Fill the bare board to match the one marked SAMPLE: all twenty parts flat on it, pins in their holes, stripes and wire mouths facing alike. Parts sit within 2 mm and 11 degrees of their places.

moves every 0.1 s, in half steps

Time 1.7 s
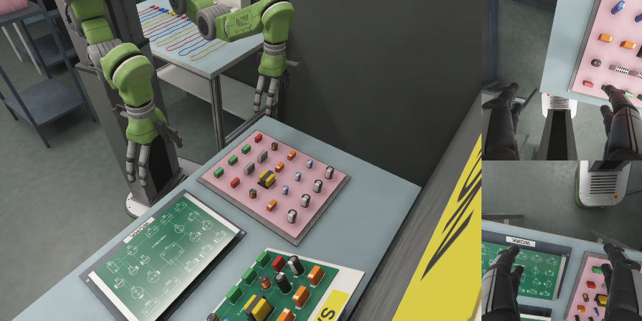C545 R442639391500600500545500590126t518426647i518574647m482574647r482426647e406603454 L518639456500600500456500410126t518574647i518426647m482426647r482574647e474604513

R500498503 L500498503
R500494503 L500494503
R499480501e501482499 L500480503e501482499
R497462503e500466500 L497464503e500466500
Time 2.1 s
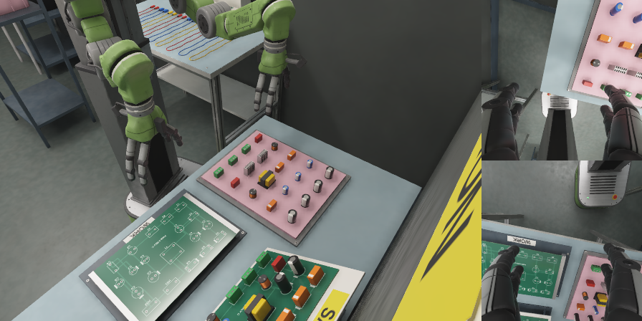C545 R442636391500600500544500590126t518426647i518574647m482574647r482426647e406601454 L519636456500600500456500410126t518574647i518426647m482426647r482574647e474602513

R498448504e500454500 L497448503e500452500
R498448504e501450499 L498446504e501450499
R500452503e501452499 L498452504e501454499
R499456501e501458499 L500456503e501458499
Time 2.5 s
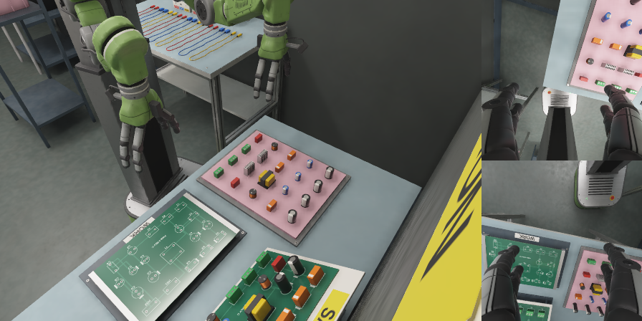C545 R442625391500600500544500590126t518426647i518574647m482574647r482426647e406591454 L518625456500600500456500410126t518574647i518426647m482426647r482574647e474591513

R499462501e500464500 L500462503e501462499
R500476503e500476503 L500476503e501474501
R498492504e500490503 Le500490503
hold
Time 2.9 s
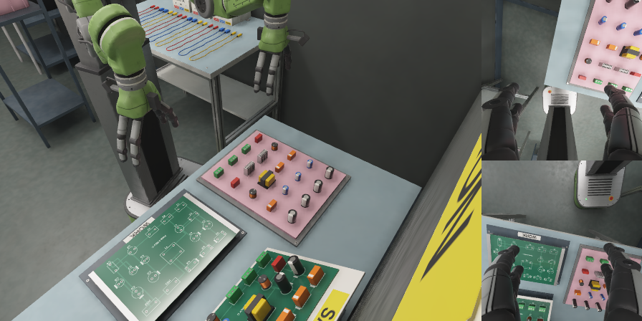C545 R442621391500600500544500590126t518426647i518574647m482574647r482426647e406585454 L519621456500600500456500410126t518574647i518426647m482426647r482574647e474586513

hold
hold
hold
R513500496t500505500i500495500m500495500r500505500 L504498519
R532504487500498500500t500511500i500489500m500489500r500511500 L509500538500496500500
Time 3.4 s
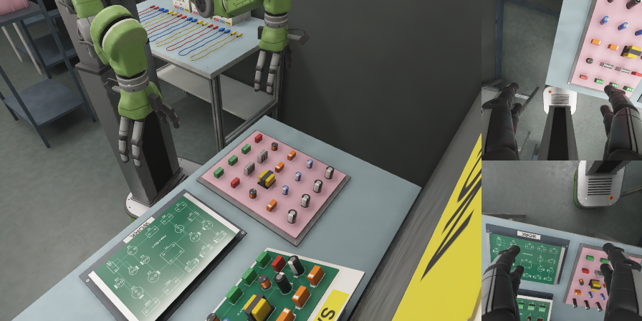C545 R444622390500600500544500590126t518429647i518571647m482571647r482429647e406586453 L519621459500600500456500410126t518574647i518426647m482426647r482574647e474586514

R556510478500492500500t500512500i500489500m500489500r500511500 L518500563500488500500e494496541
R576514473499486499500t500510499i500489499m500489499r500511499 L526498583500480500500
R596516473497476500500t500507500i500489500m500489500r500511500 L531498600500474500500
R608518478497466500500t500505500i500489500m500489500r500511500 L532502610500468500500
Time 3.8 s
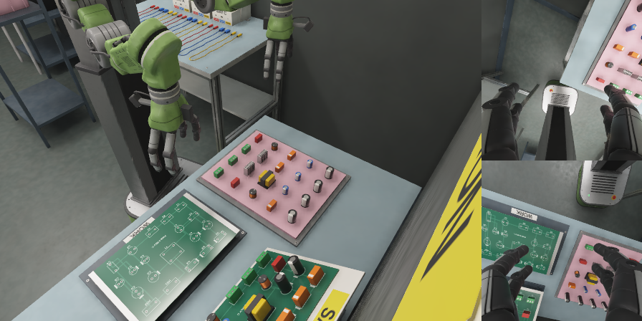C545 R462626384499600501531500595098t518442647i518556647m482556647r482444647e415587443 L525621477500600499471499404126t518574647i518426647m482426647r482574647e472586525

R615516488497460497500t500505500i500488500m500488500r500512500 L533500614501466501500
R618516497499460496500t500506500i500489500m500489500r500511500 L536500614501466501500
R617514508497460497500t500507500i500489500m500489500r500511500 L535500613501466501500
R615514521497458497500t500508500i500488500m500488500r500512500 L535500613503464500500
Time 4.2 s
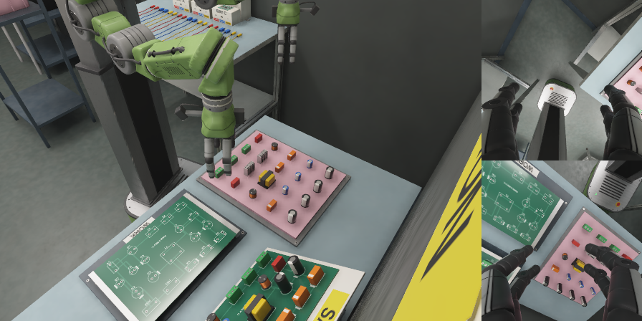C545 R487630384499600500502500600078t518449647i518543647m482543647r482457647e431587435 L532621501500600499496499400126t518574647i518426647m482426647r482574647e470587537

R612514535499458496500t500509500i500488500m500488500r500512500 L535498613503466500500
R609514546499460496500t500509500i500488500m500488500r500512500 L535498613503466500500
R603514560497460497500t500509500i500488500m500488500r500512500 L531500603503472500500
R594514574497458497500t500510500i500488500m500488500r500512500 L527500590501478499500
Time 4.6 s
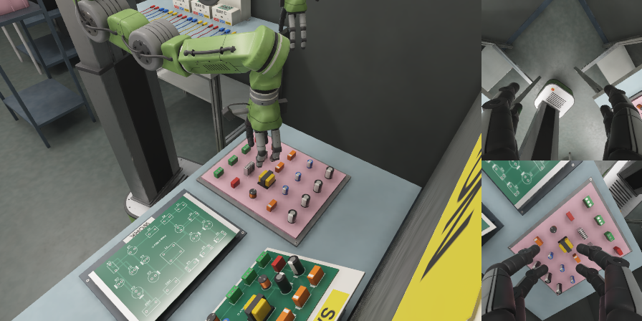C545 R510633394499600500472500596053t518460647i518529647m482529647r482471647e445584435 L540621523500600499519499402126t518574647i518426647m482426647r482574647e471587544

R582512587500458497500t500512500i500488500m500488500r500512500 L519500567500486500500
R570512598500460497500t500512500i500494500m500494500r500506500 L511500544
R556510606500460497500t500512500i500495500m500495500r500505500 L504498521503498500500
R540510613500460497500t500509500i500499500m500499500r500501500 L498498507
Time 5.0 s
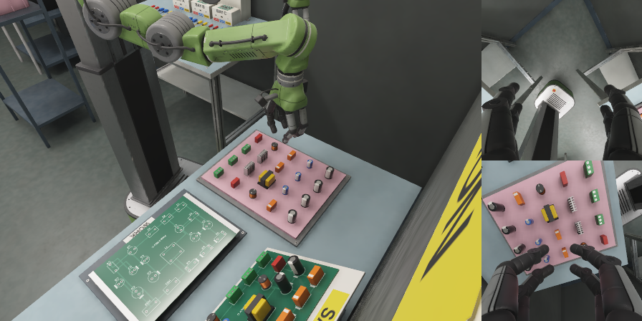C545 R525636416499600500444500583029t518475647i518520647m482520647r482480647e453583443 L542621532500600500524500403126t518574647i518426647m482426647r482574647e472586547

R520510618500460497500t500508497i500485495m500485495r500515495 L497498500
R506508620501460499500t500502500i500499500m500499500r500501500
R491508621501460499500t500504499i500495498m500495498r500505498
R476506621500460500500t500512497i500487495m500487495r500513495
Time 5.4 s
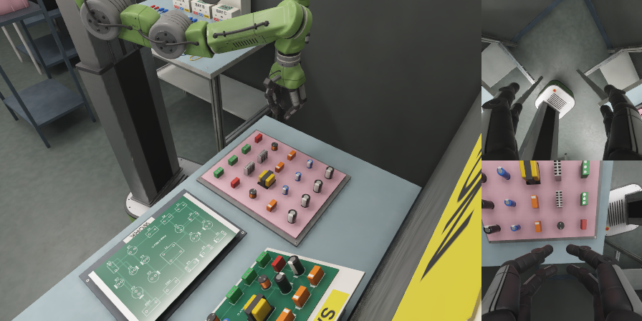C545 R525638442500600499422501563018t518481646i518514645m482514645r482486645e451587455 L542622532500600500524500403126t518574647i518426647m482426647r482574647e472586547

R462506618501460501500t500502501i500504501m500504501r500496501
R454504612503464500500
R452504595503472500500
R455502578501482501500
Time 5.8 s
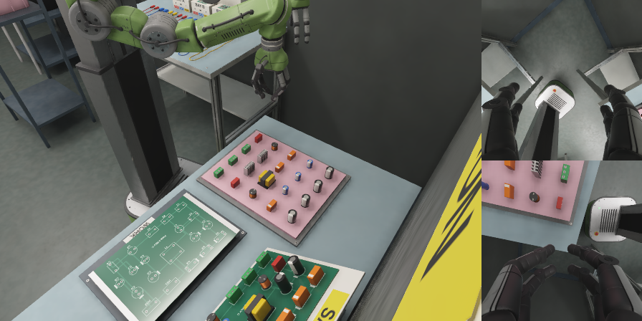C545 R516639465501600499409501542019t518482647i518518646m482518646r482482646e441592464 L542622532500600500524500403126t518574647i518426647m482426647r482574647e472586547

R464500555501492501500t500499500
R475500535
R487500518
hold
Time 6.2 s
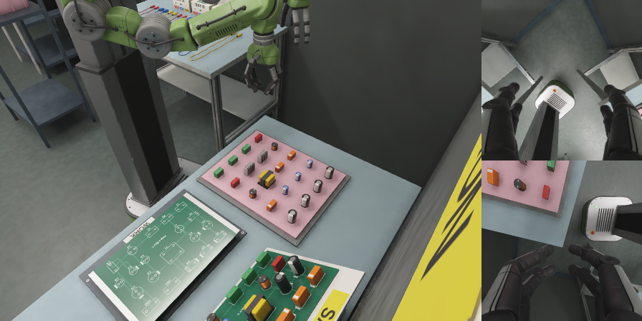C545 R512639472500600500409500541021t518481647i518518646m482518646r482481646e437593467 L542622532500600500523500403126t518574647i518426647m482426647r482574647e472586547

hold
hold
hold
hold
R496498498 L494496500
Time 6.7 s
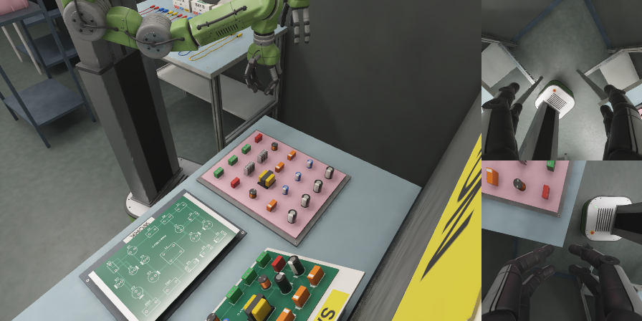C545 R512639472500600500409500541021t518481647i518518646m482518646r482481646e437593467 L542621532500600500524500403126t518574647i518426647m482426647r482574647e472586547

R494498497
hold
R497498500
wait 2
B503500498
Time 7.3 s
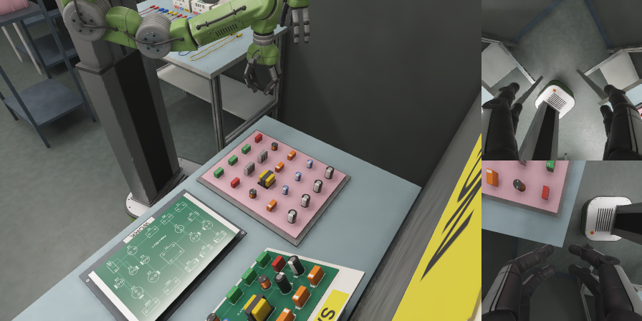C545 R512639471500600500409500541021t518481647i518518646m482518646r482481646e436593467 L542621532500600500523500403126t518574647i518426647m482426647r482574647e472586547

B510501491
B520502482
L503500494500500500500 B530503473
R506504495 B539504466
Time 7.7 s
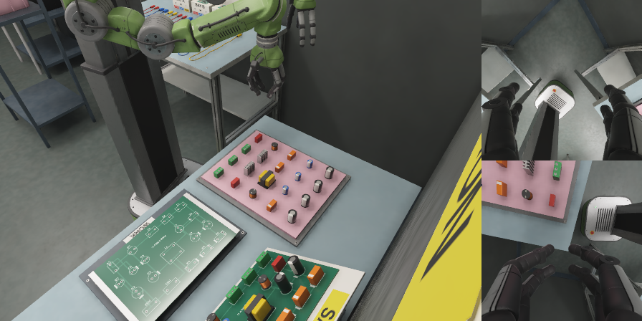C545 R516638464500600500411501545021t518481647i518518646m482518646r482481646e441593463 L549620523500600500519500402126t518574647i518426647m482426647r482574647e480586541

B546504461
B549504458
B549504457
B548504458
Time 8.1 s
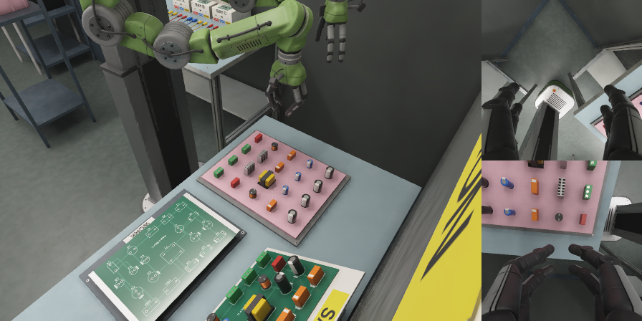C545 R529640442500600500417500556021t518481647i518518646m482518646r482481646e453593450 L569622495500600500506500400126t518574647i518426647m482426647r482574647e502586523

B543503462
B537503467
L493496504 B528503475
B518502484
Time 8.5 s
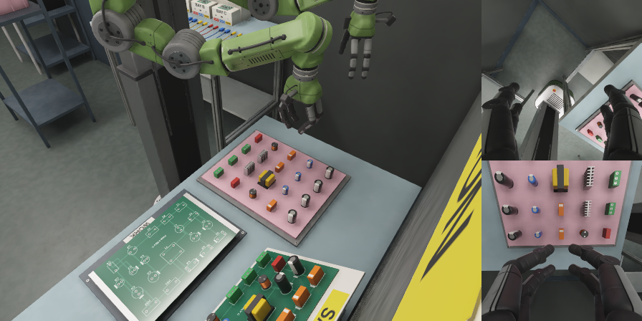C545 R535640423500600500423500564021t518481647i518518646m482518646r482481646e461593440 L580621473500600500496500400126t518574647i518426647m482426647r482574647e516586507

hold
hold
hold
hold
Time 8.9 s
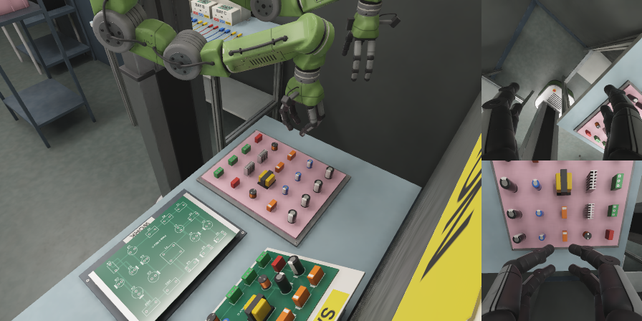C545 R535639422500600500424500565021t518481647i518518646m482518646r482481646e461593439 L581621471500600500495500400126t518574647i518426647m482426647r482574647e517586506

L502502496
hold
hold
hold
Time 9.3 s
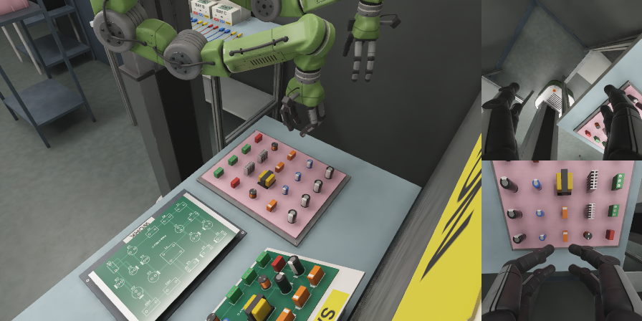C545 R536639421500600500424500565021t518481647i518518646m482518646r482481646e462593438 L582622470500600500495500400126t518574647i518426647m482426647r482574647e518586505

hold
hold
R496516504
R497538506
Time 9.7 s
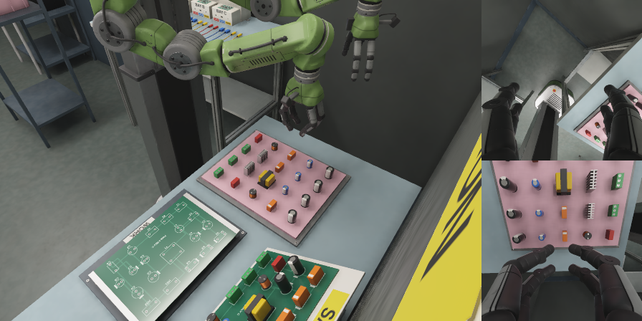C545 R535640422500600500424500565021t518481647i518518646m482518646r482481646e462594439 L581621471500600500495500400126t518574647i518426647m482426647r482574647e518586505

R494556508500498500500
R493564510
R493556510500498497500
R496536507500498497500
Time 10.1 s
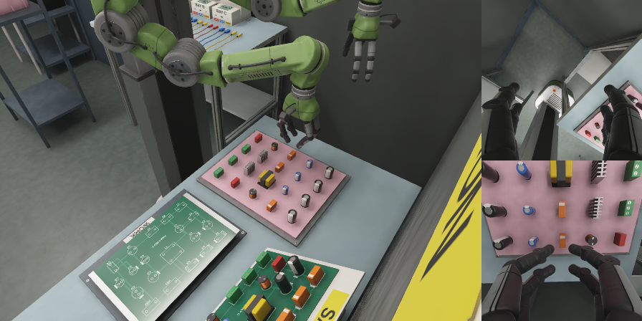C545 R535653423500600500423500564021t518481647i518519646m482519646r482481646e459600440 L581621471500600500495500400126t518574647i518426647m482426647r482574647e518586505

R496518504
hold
hold
hold
